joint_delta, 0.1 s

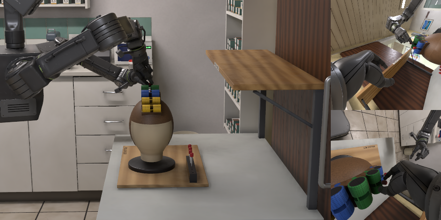R joints 125 30 -108 105 102 -62 -33, 508 -58 305, 48 -38 -80, -3 90 -44, 12, tips 12 22 105, 13 56 106, 6 36 61, -9 34 54, -18 33 49. L joints 98 58 -123 86 44 59 27, 576 188 266, 52 -78 -35, 11 47 -87, 21, tips 12 -16 105, 12 -62 105, 6 -37 62, -8 -34 56, -18 -33 50. Torso joints 694. Camera 17 -1945 661, 27 93 -23, 96 -28 0

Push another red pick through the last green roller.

R502497503495504496497501t500499500i500500500m500500501r500500501l500500501 L500500500500500500500501t500500500i500500500m500500500r500500500l500500500
